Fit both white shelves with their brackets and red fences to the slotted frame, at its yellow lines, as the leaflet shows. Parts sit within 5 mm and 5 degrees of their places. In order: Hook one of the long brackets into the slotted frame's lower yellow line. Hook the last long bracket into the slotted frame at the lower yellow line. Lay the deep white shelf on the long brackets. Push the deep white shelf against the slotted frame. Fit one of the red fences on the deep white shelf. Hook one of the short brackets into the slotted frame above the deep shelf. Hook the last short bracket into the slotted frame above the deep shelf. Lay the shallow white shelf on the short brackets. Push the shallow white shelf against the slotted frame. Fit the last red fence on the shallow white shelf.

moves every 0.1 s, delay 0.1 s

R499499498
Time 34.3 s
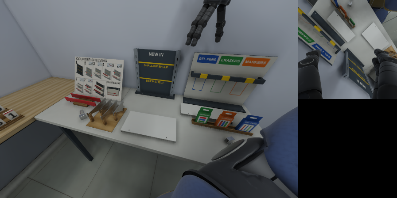C538 R567513379500600501412500452152t500408677i515590678m485590678e623437282

B500503496
B501511487
B502521474
B503530461
R498497497 B505539450
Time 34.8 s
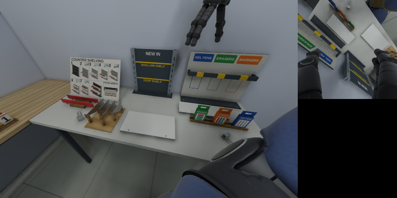C538 R566513378500600500412500452152t500408677i515590678m485590678e623436284

B506546440
B507551433
B507555429
B508558426
B508558426
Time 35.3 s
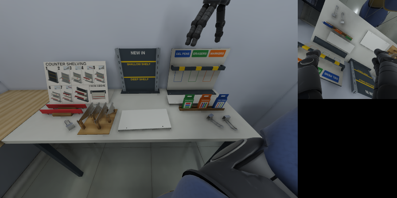C538 R566513379500600500412500452152t500408677i515590678m485590678e624437287

B507555430
B506550436
B506544443
B505537452
B503528463
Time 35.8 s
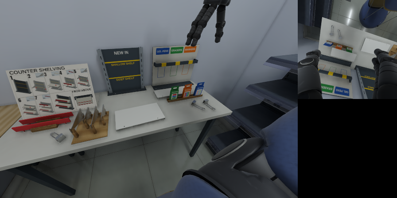C538 R567513379500600501412500452152t500408677i515590678m485590678e624437286

B502518477
B501508490
hold
hold
hold
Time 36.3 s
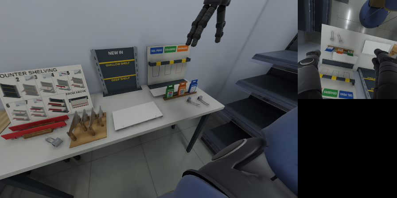C538 R567513379500600500412500452152t500408677i515590678m485590678e623437283

hold
hold
hold
hold
hold
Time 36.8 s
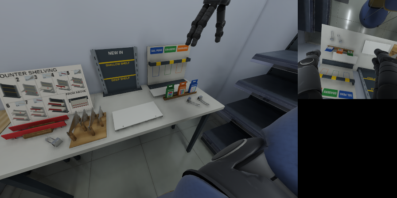C538 R566513379500600501412500452152t500408677i515590678m485590678e623437282

hold
Re504500503
R499499498e507499504
Re508498505
Re509497506
Re511496506
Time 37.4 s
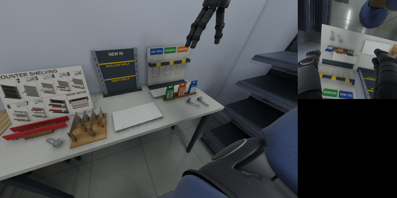C538 R566515379500600500412500452152t500408677i515590678m485590678e625438283

Re512495507
R500499498e513495508
Re513494508
Re513493509
Re514492509
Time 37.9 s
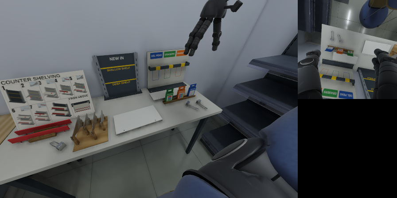C538 R566525379500600500412500452152t500408677i515590678m485590678e631442287

Re514492510
Re514493510
Re513493510
Re512492510
Re512492510
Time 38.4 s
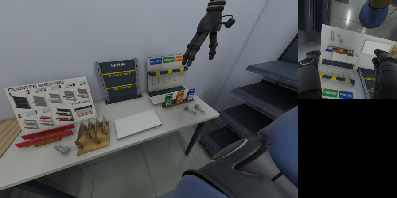C538 R566535379500600500412500452152t500408677i515590678m485590678e636448291

Re512492510
Re511492510
Re511492510
Re510492509
Re509493508
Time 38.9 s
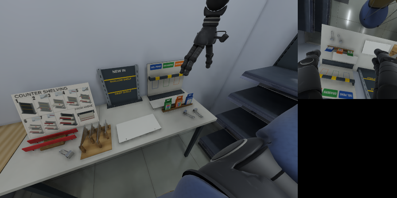C538 R566547379500600500412500452152t500408677i515590678m485590678e641454296

R499498498e508495508
Re507496507
Re506496506
Re506497505
hold
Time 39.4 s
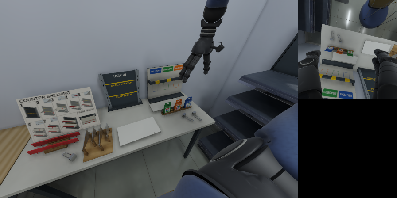C538 R566556379500600500412500452152t500408677i515590678m485590678e643458299

R500498498e504500503
R500497498e503500502
Re502501502
hold
hold
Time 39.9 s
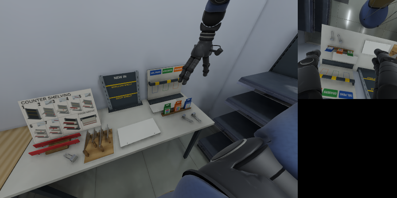C538 R566558378500600500412500452152t500408677i515590678m485590678e644460300

B500502499
B500510494
B501524485
B503537477
B504548470
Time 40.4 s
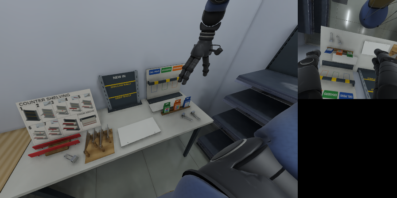C538 R565558378499600500412500452152t500408677i515590678m485590678e644459301

B504555466
B504557465
B504555466
B503548469
B503539475
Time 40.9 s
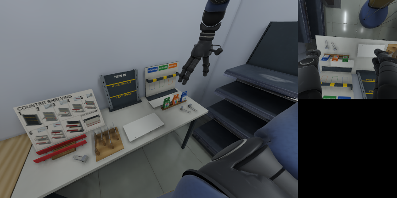C538 R566558379500600501412500452152t500408677i515590678m485590678e646460304

B502527484
B500512493
hold
hold
hold
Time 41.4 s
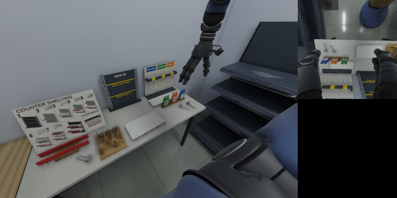C538 R567558379500600500412500452152t500408677i515590678m485590678e645460300

hold
R497497497
hold
hold
R502500499
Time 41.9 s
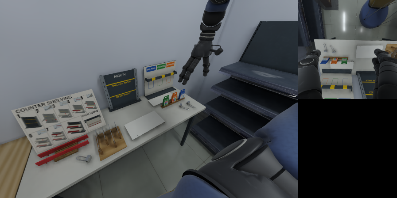C538 R566558379500600501412500452152t500408677i515590678m485590678e645460300

R502500498500501501500
R502500497
R502501498500501501500
R503502498500502501500
R504502498500502502500
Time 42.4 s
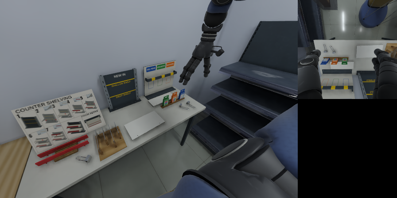C538 R568559379498600500411498454152t500408677i515590678m485590678e647461300

R505502498500502502500
R505503498500502502500
R505504498500502502500
R505505497500502502500
R505505497500503502500e510511497
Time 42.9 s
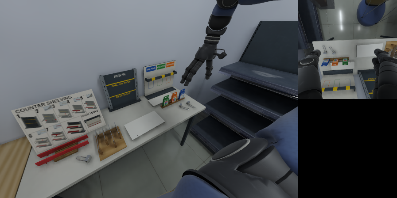C538 R571562378494600500410495457152t500408677i515590678m485590678e652467299

R505506498499503502500e511512497
R505507498499503503500e513516498
R506508498499503503500
R506508497500503503500
R505509497500503503500
